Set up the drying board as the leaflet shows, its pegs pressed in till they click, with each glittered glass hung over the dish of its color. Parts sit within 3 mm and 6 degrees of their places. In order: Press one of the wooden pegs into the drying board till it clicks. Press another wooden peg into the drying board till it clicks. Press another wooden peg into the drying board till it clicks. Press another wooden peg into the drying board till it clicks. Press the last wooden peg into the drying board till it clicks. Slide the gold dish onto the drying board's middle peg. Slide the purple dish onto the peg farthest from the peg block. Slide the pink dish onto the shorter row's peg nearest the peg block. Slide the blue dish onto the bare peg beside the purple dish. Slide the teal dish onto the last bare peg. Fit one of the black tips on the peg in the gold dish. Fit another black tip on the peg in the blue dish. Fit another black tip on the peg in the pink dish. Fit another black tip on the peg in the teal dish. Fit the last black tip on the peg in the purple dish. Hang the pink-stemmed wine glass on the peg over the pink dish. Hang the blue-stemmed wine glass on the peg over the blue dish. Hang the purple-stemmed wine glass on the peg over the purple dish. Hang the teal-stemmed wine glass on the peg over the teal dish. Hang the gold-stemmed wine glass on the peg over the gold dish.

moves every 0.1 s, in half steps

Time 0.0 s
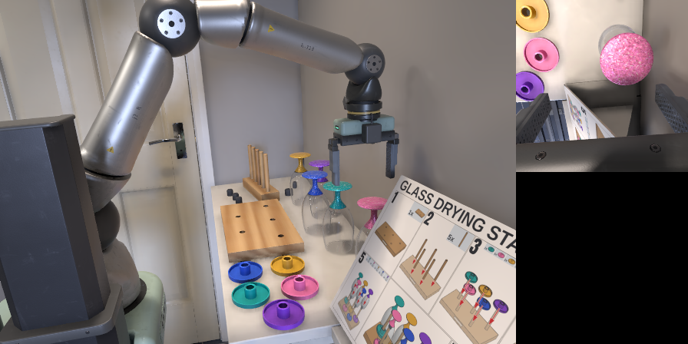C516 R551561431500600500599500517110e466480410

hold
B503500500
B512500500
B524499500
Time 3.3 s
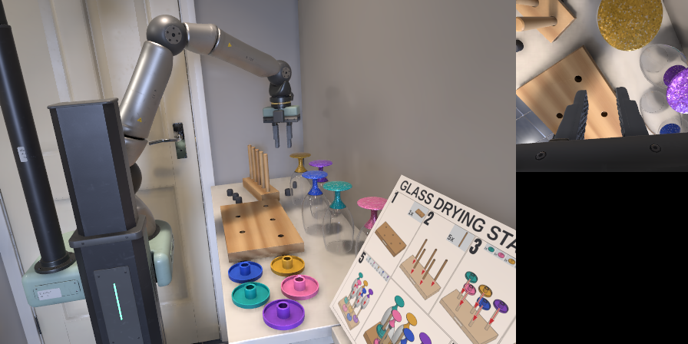C516 R516565545500600500594500465029e445477497

R447512591500532500500
R450516587500530500500
R455518576500528500500
R467520553502520500500
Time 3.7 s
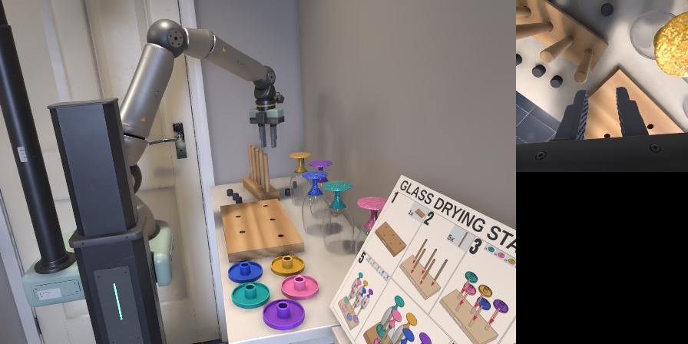C516 R505569564500600500583499445029e443479505

R481522531502512500500e508508511
R492514513
hold
hold
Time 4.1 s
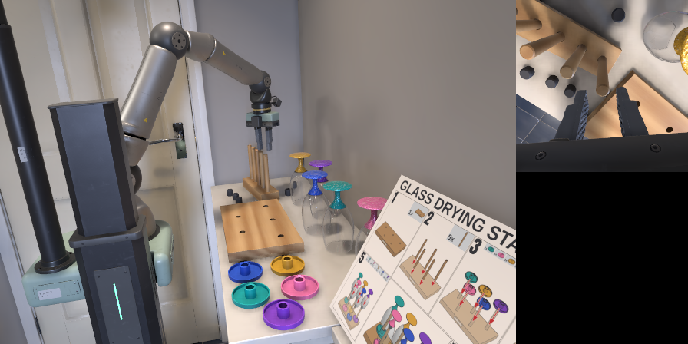C516 R502572568500600500580500440029e444480507

hold
hold
hold
R502516500
R504534501
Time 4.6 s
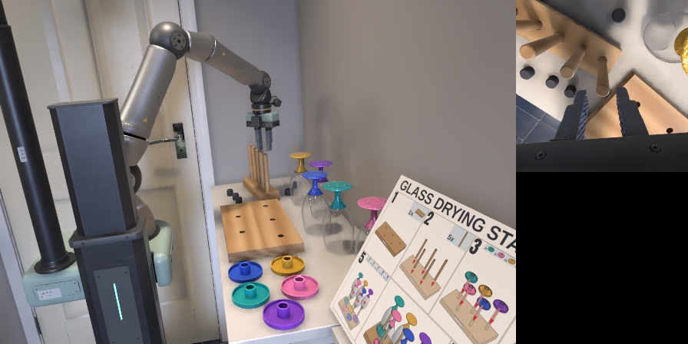C516 R502573568500600500580500440029e444480507

R502546500
R500550498
R500546498
R500538500
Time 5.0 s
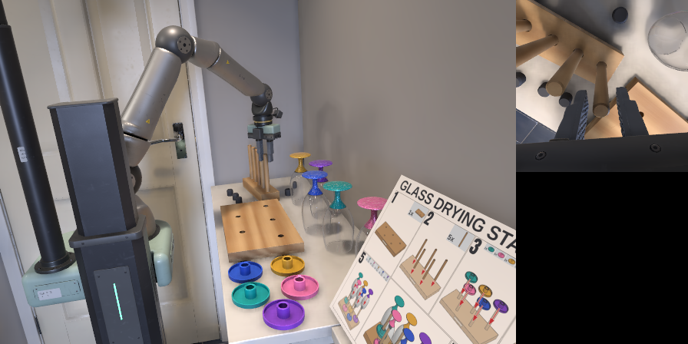C516 R503583568500600500580500440029e447483510

R500522502
R500506500
hold
R500500500500500500471
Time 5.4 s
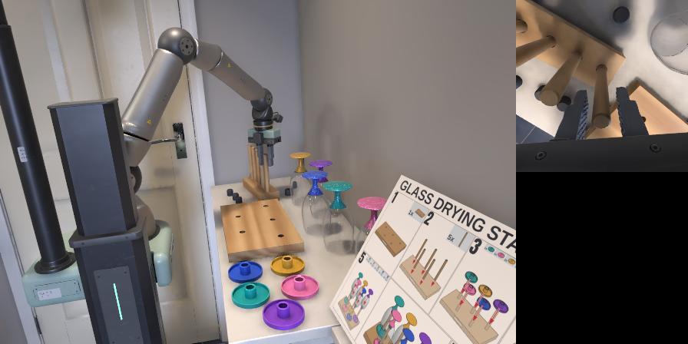C516 R503586568500600500580500440029e448483510

hold
hold
hold
R500496500
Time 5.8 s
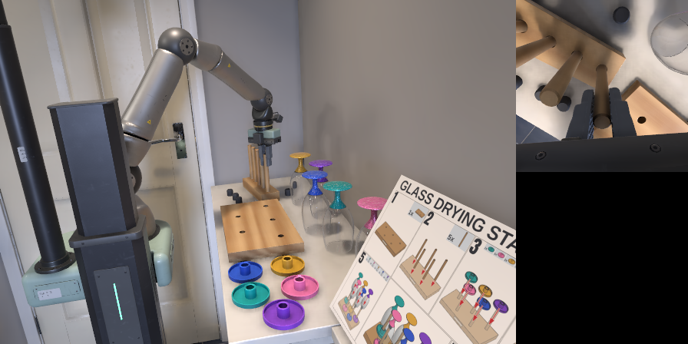C516 R503586568500600500580500440015e448483511

R500484500
R500466500
R500440498
R502422490
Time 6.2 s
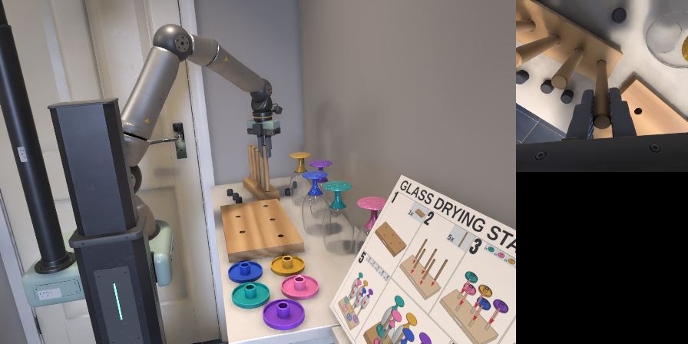C516 R503576567500600500580500440015e445481509

R501430468
R503450444
R505476420
R506498402
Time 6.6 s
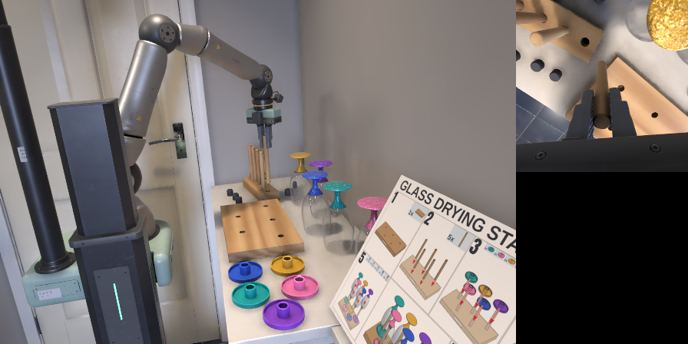C516 R503567553500600501580500440015e439476500

R507506396
R507506396
R507506396
R507506396
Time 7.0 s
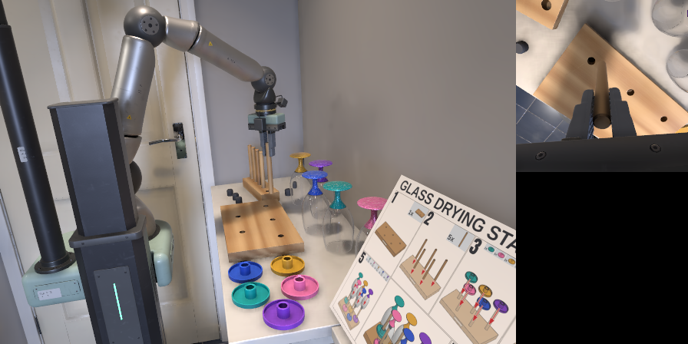C516 R505569530500600501580500440015e434472491

R507506396
R507506396
R505506395
R506506398
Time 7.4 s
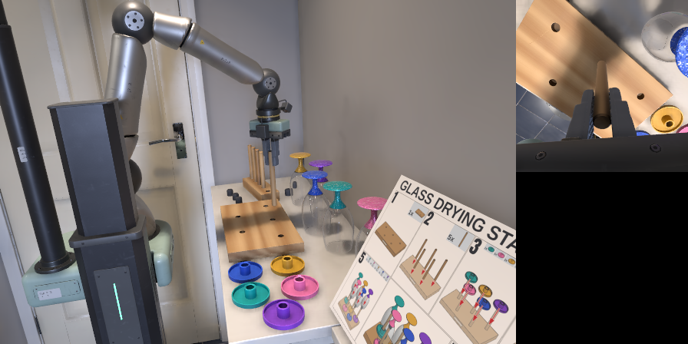C516 R506570506500600501580500440015e429470484

R506506398
R506506398
R506512402
R505518416
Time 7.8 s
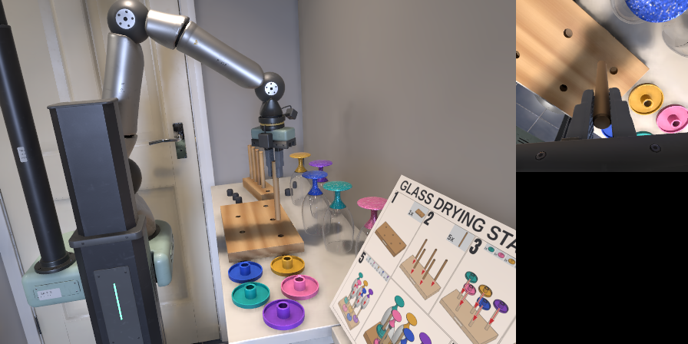C516 R507572487500600501580500440015e429469480

R503526444
R500528472
R502516490
R500504498
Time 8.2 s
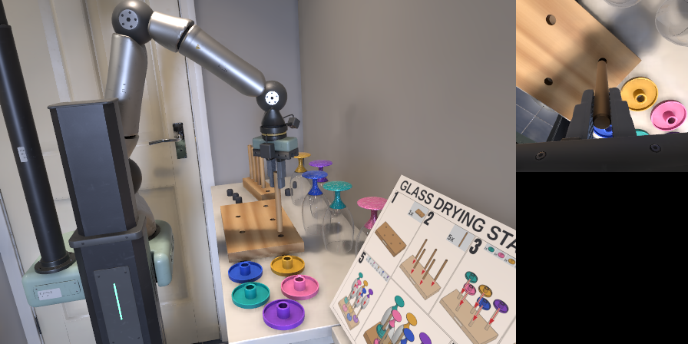C516 R508577478500600500580500440015e431470479

hold
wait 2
R502504500
R502508500
R502510500
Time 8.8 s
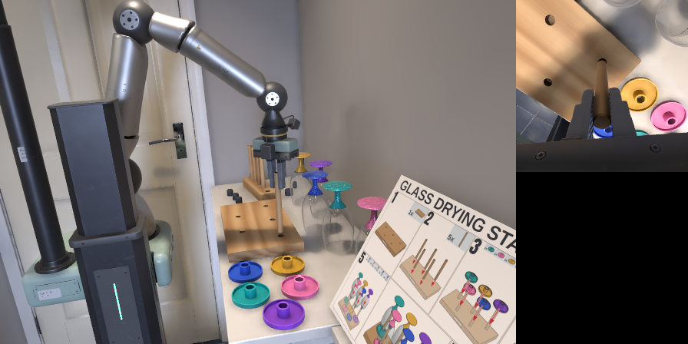C516 R508578479500600500580500440015e432470479

R500510500e507502493
R500512500
R500512498
R500510500
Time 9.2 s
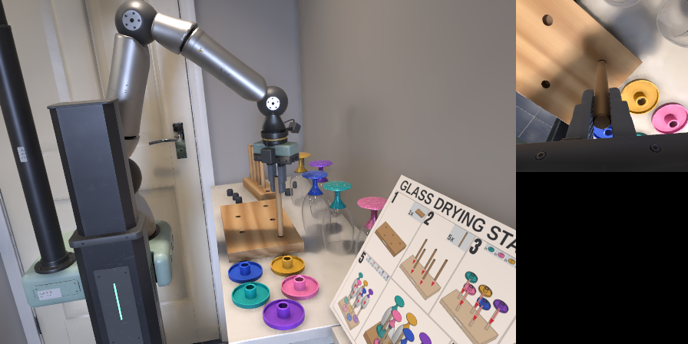C516 R508580478500600500580500440015e433470478

R500510500
R500510500
R500510500
R500510500
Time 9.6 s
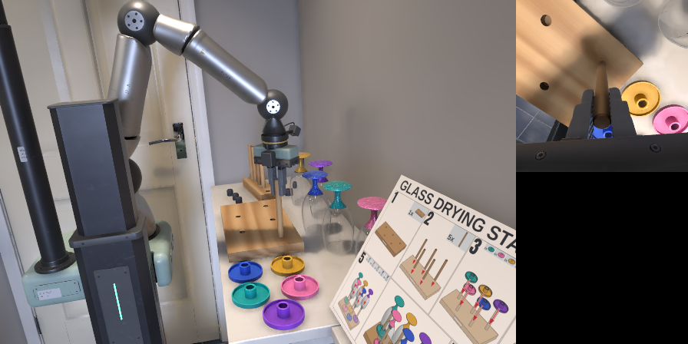C516 R508582478500600500580500440015e435471478

R500514500
R500514500
R500512500
R500514500
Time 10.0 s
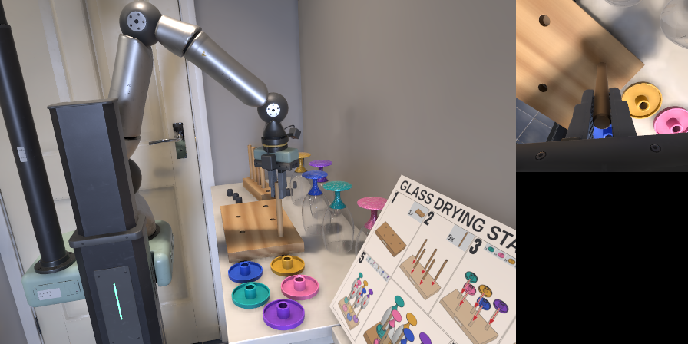C516 R508584478500600500580500440015e436471478

R500518500
R498520500
R498518502
R498512502
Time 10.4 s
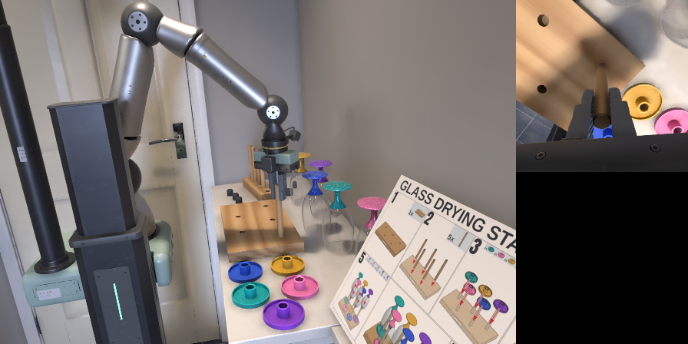C516 R508585479500600500580500440015e436471479

R500508500
R500502500
R500498500
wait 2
R500498500500500500514
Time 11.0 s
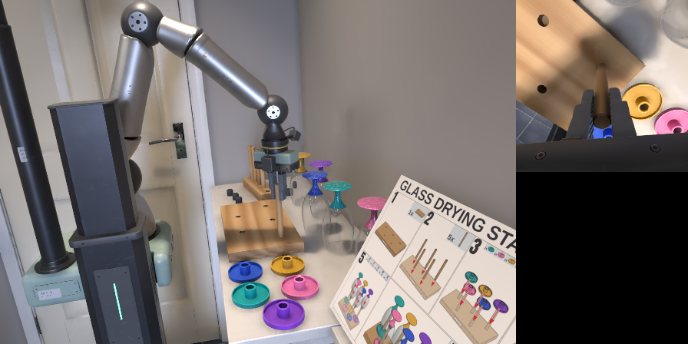C516 R508585479500600500580500440015e436471479

hold
hold
hold
R500492500
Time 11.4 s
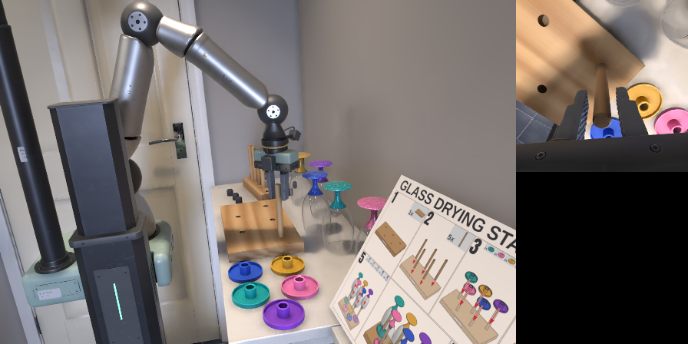C516 R508585479500600500580500440029e436471479

R498476500
R500454500
R502432502
R499426518
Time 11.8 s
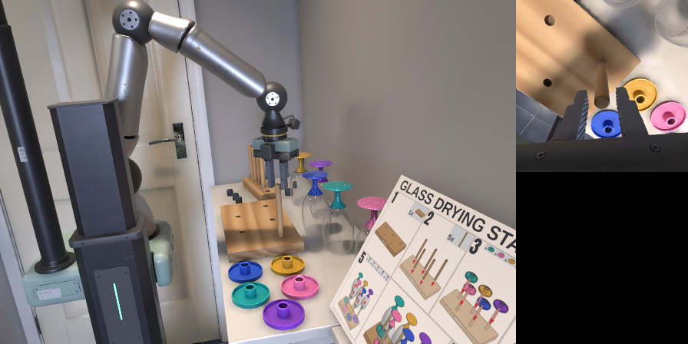C516 R508575479500600500580500440029e430470478

R495434544
R493454570
R492474588
R492490600
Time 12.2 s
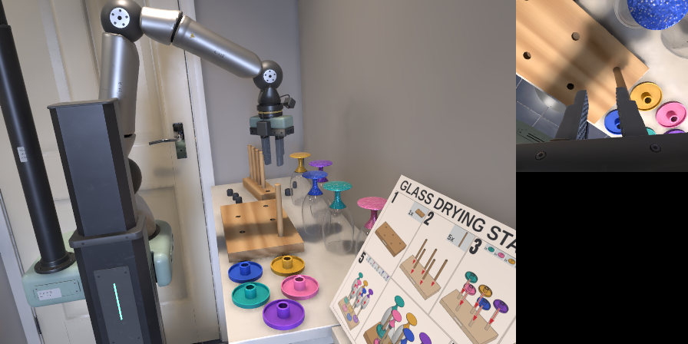C516 R507564493501600500580500440029e425468480

R492500604
R490506602
R490506602
R492506602
